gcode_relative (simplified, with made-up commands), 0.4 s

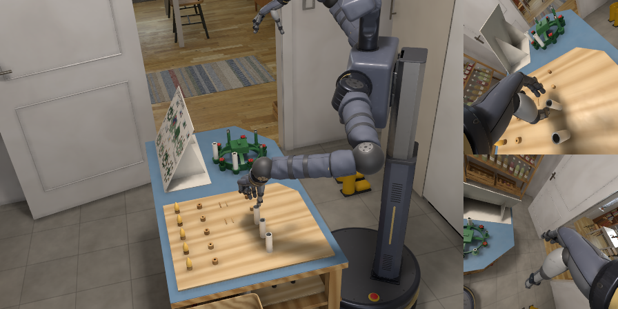R 481 -167 480, 0 0 -100, 100 0 0, 96, tips 15 -12 123, 21 106 124, 4 106 125, -13 107 122, -28 104 102. L 331 499 116, 0 0 -100, -72 69 0, 33, tips 15 -23 124, 24 -71 125, 6 -71 125, -10 -40 66, -21 -39 60. Base. Camera -154 1746 1161, 35 -77 -54, -93 -36 -8

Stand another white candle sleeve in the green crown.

T2 G91 G1 X0.0 Y0.0 Z-6.7
